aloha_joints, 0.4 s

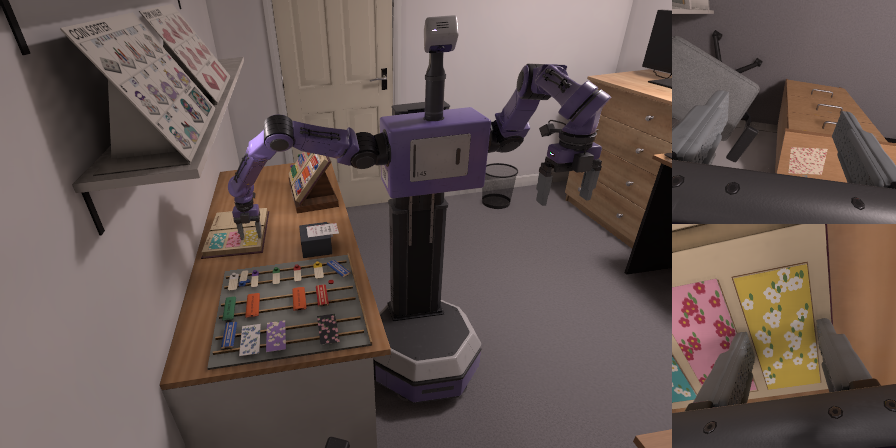R joints 151 59 -95 94 67 -49 -123, -36 -688 39, 0 0 -100, 5 100 0, 57. L joints 144 -4 15 54 30 -109 49, 588 139 410, 0 0 -100, 0 100 0, 94. Torso joints 740. Base. Camera 1396 -439 884, -86 5 -51, 11 99 -8
[2.511, -0.070, 0.255, 0.950, 0.517, -1.902, 0.860, 1.00, 2.642, 1.038, -1.659, 1.637, 1.169, -0.857, -2.147, 0.61, 0.740, 0.000, 0.000, 0.000]

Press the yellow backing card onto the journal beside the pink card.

[2.511, -0.071, 0.255, 0.949, 0.517, -1.902, 0.860, 1.00, 2.644, 1.024, -1.668, 1.647, 1.171, -0.867, -2.145, 0.61, 0.740, 0.000, 0.000, 0.000]
